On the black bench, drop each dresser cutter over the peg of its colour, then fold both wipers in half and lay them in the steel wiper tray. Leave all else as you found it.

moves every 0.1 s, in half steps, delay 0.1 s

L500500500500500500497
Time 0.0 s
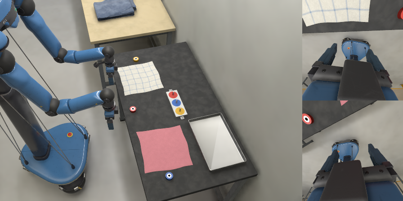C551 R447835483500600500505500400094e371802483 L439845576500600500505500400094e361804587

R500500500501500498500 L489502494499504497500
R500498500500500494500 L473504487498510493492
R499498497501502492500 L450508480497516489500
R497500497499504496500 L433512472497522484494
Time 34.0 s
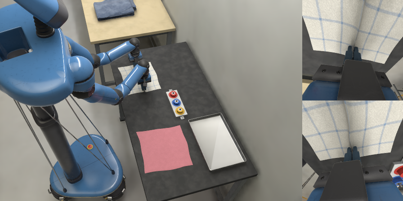C551 R491875579500600500595500530006e451813511 L476875633501600501405501469007e410816587

R502506501500502500500 L496508499499502502500
hold
hold
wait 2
R502482501501500496500 L498482499501502498500
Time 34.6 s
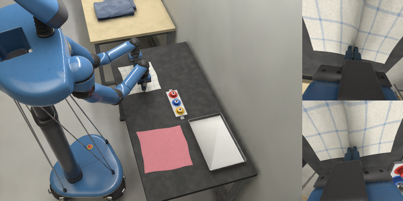C551 R491875580500600500595500530006e451813511 L476875633501600501405501470007e410816587

R502454501502500492500 L498456499502502494500
R499426502503502490495 L500426500503500490495
R498412499504502487500 L497412497504500489500
R498406499505500485500 L497406497505500485500
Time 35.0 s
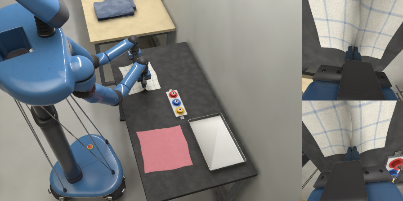C551 R492866580505600501595495529004e449815510 L476866633505600502405506470006e407818586

R498406499506500483500 L500406500506500481500
R500410500507500477500 L502410501507500477500
R505418497507498471500 L503416497509500473500
R523430488507496471500 L517428487509498471500
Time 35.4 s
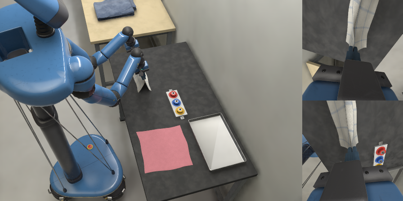C551 R491845580519598507594480528003e446816509 L475845633520598507407521471003e404819584

R543442478509496473500 L533442475509494473500
R568464465507492477500 L555464461507492479500
R588486455506490483500 L571482449505490485500
R597496454506488489500 L577492445506488487500
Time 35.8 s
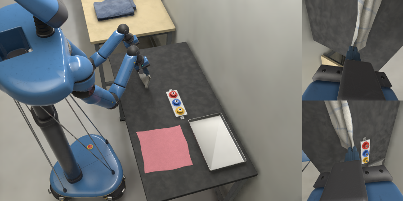C551 R500833575538591514586460530003e446818506 L482833627538592514414540469003e403821581

R597496454506488489500 L574496446506488487500
R593496454506488489500 L572496446504488489500
R591494454504488487500 L572494446504488489500
R593494454504490487500 L572494446506490489500
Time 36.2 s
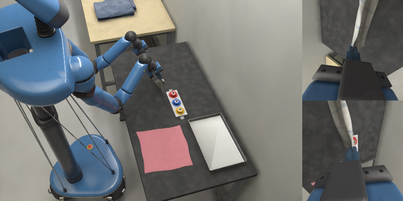C551 R522832565543588521580452536003e452819499 L499832615544587521421549463003e409820575

R589494457506490489500 L570496447506490489500
R574494465505490491500 L557498455503490490500
R553496473502494492500 L542496467502494492500
R526498485 L520498483502498494500
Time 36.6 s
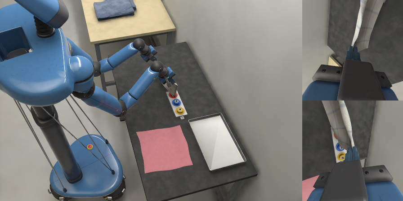C551 R541831556548583528572444541003e458819494 L514831604548583528428556459003e416817570

R505498497501498498500 L504498495
hold
hold
hold
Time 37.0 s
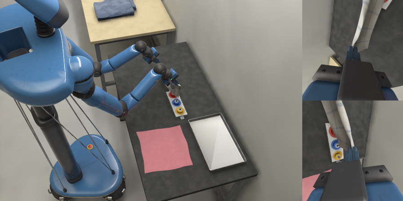C551 R544830554549582529571443541003e459819493 L517831602550582529430558459003e417817569

hold
hold
B500495498
B501486494
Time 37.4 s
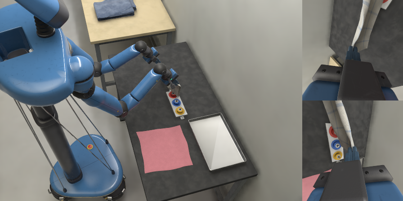C551 R544831554549582529571443541003e459819493 L517831602550582529430558459003e417817569

B502476489
B502467484
B503457480
B503449476
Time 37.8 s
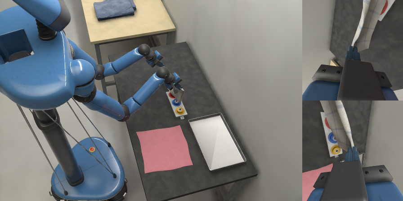C551 R551830542551582527572443539003e464819482 L524831590551582527428558461003e424817560

B503445474
B503441472
B504439471
B503439471
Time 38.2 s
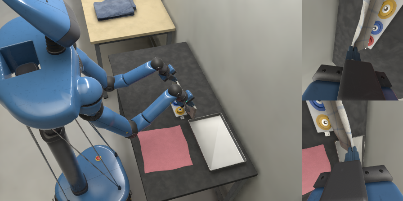C551 R567831506552582524575443533003e476819455 L545831557553582523425558467003e442817535

B503440471
B503443473
B503449476
B503456479
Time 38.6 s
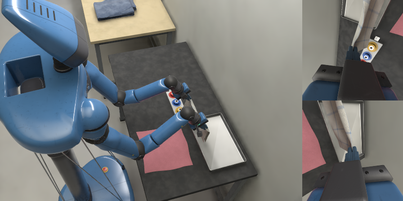C551 R581831467554582519577443527003e485819424 L564831519554582519423558473003e459817507

B503464483
B502473487
L498500508 B501483492
hold
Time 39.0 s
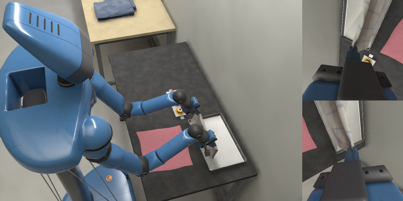C551 R588831442555582516579443522003e490819405 L573831495555582516421558478003e468817489

hold
hold
hold
hold
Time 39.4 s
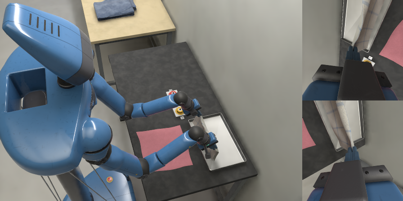C551 R588831440555582516579443522003e491819403 L574831494556582515421558478003e469817487

hold
hold
hold
hold
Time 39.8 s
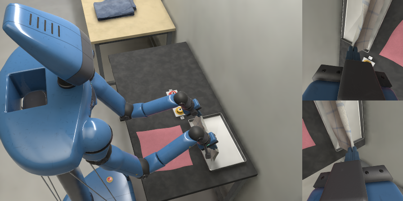C551 R589831440555582516579443522003e491819403 L574831493556582516421558478003e469817487

hold
hold
hold
hold
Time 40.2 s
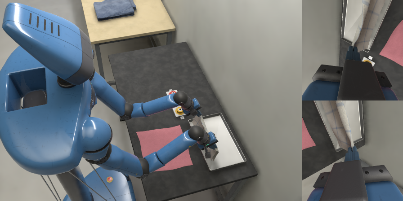C551 R589831440555582516579443522003e491819403 L574831494556582515421558478003e469817488

hold
R520500509501500498500 L520500509501500498500
R547502517 L545502517
R570504525501500496500 L568506524501500496500
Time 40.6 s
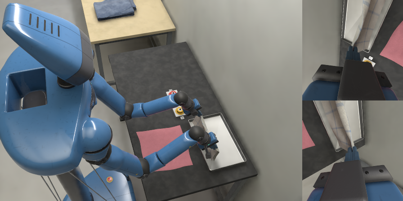C551 R590831441556582516579442522003e492818403 L576831494556581516422558478003e470816488

R584508532502500494500 L582508531502500494500
R586512532502500492500 L586512532502500492500
R579516528503500490500 L581516528503500490500
R569522522504500489500 L569522522504500489500
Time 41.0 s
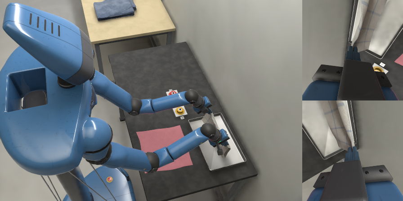C551 R608833447558580517577440522003e503810408 L593833500558579517424561478003e481807490

R557530518504500487500 L555530518504500489500
R540540513504500489500 L540540513504500489500
R521548507503500490500 L523548507501502490500
R494546498 L494548498
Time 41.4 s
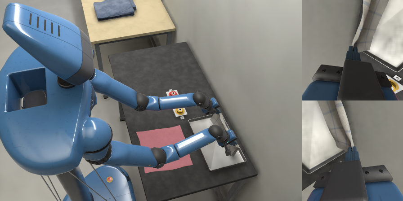C551 R621840451564575518572433520003e509804410 L606840504564574519428567480003e488801491

R470544490 L470544490501500498500
R458538488500500500500 L456538486
R454534487499500502500 L454534487499500502500
R456536488 L456536488
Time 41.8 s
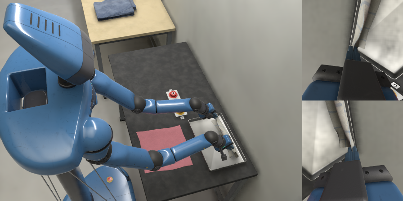C551 R616850450566573519570432520003e504809408 L602850503566573518430569480003e482806491

R458538488499500502500 L458540488499500502500
R459538489499500504500 L459540489499500504500
R459538489 L459538489
R458538488499500502500 L458538488501500503500
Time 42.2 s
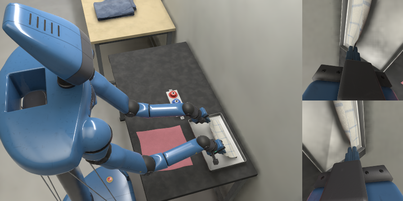C551 R607858447564575518572433520003e495816405 L592858500564574518428567480003e474813490

R458538488499500504500 L458538488501500504500
R461534490 L462534488
R470528490499500502500 L470530490499500502500
R483516494 L482518496
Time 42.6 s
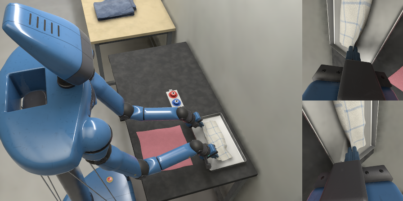C551 R598867445562576518573435520003e488820402 L583866498563576518427565480003e466818489

R494506498
hold
R500500500
R500498500500500500519 L500498500500500500520
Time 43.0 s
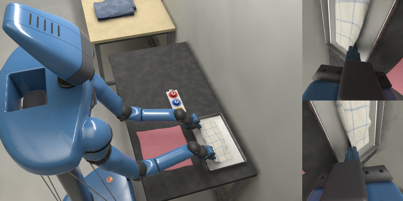C551 R595869444562576518574435521003e486821401 L581869497562576518426565480003e464819489

L498498499
R500500500500502500500
R500500500
L500500500
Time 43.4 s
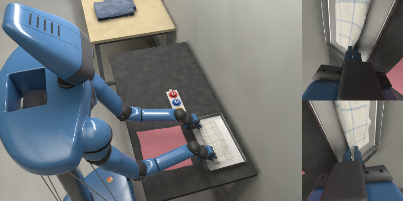C551 R595869444562576517574436520021e486821401 L581869497562576518426565480015e464819489

hold
R496496499 L498496499
R485480495 L487482496
R471462493 L471464493
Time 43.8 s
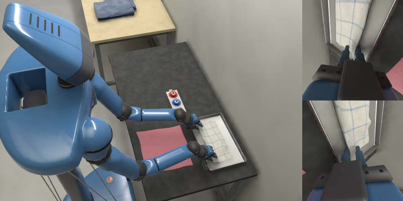C551 R595868444562577517574436520022e485821401 L580868497562576518426565480023e464819489

R449448488501500504500 L451448488499502504500
R429446485499500510508 L433444485498502508507
R412466486496502518500 L416466486496502518500
R399492486495504528514 L405492488493504527513
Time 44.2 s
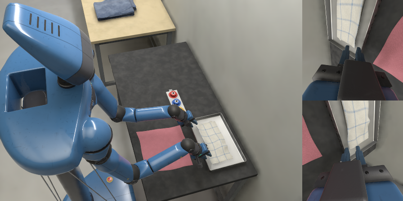C551 R582858441558580517577440520022e478825398 L568858495559579516424561480023e456823488

R393506486493504534500 L403506489491506533500
R392508488493504534506 L402510491491506535519
R392508488493506535500 L402508491491506535500
R391508486495506536505 L400508491491506535506
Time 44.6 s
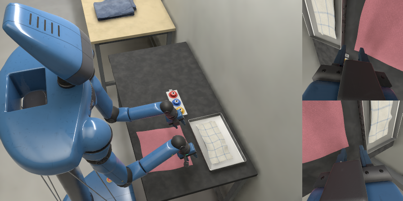C551 R558858438538592511590460519042e469828396 L546858493539592509411540480042e447826489

R391506486495504534500 L400508491491504535500
R395506487493504534503 L402506491493504534500
R413506491495502530500 L422504494493504527500
R439504495497502522500 L445504495494504519500
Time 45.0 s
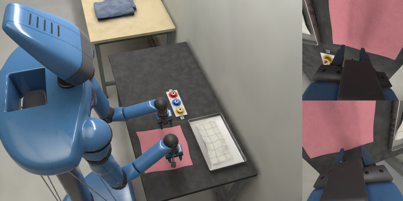C551 R535859435515599506597484517050e463829393 L525860491516599502403516482048e441828489

R470502496 L472502497498502512500
R490502499499500504500 L490502499500500506503
L498500499499500502500
L500500500
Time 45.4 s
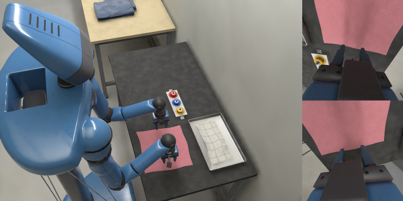C551 R529860435508600505598491517050e461829392 L520860490509600500402509483048e439828490

hold
hold
hold
R500522500496494505500 L494522498500494506500
R498546499492490510500 L489546494499490510500
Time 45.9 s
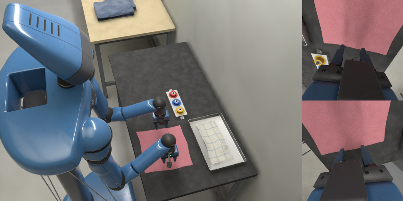C551 R529860435508600505598491517050e461829392 L520860490509600500402509483051e439828490

R497554501492490510500 L487554494499488510500
R497552501496490507500 L489552494499490510500
R500544500499494504500 L495544496
R499534497 L499534497
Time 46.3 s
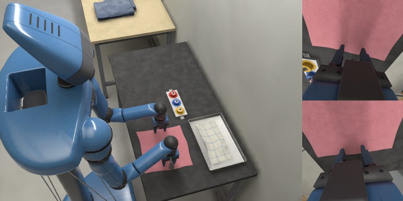C551 R529871435501600501597499525050e462829393 L517871489501600500403501475051e438829489

R498518499500500500500 L498518499500500500500
hold
hold
R500504500500500500495 L500506500500500500494
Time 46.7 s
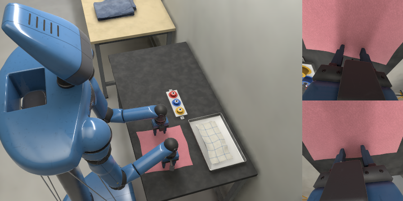C551 R529875435500600500597500526050e462829393 L517875489501600500403501475050e438829489

R500506500500502500490 L500506500500500500490
L500506500500502500500
R500506500500502500490 L500506500500502500490
R500506500500502500490 L502506501500502500492
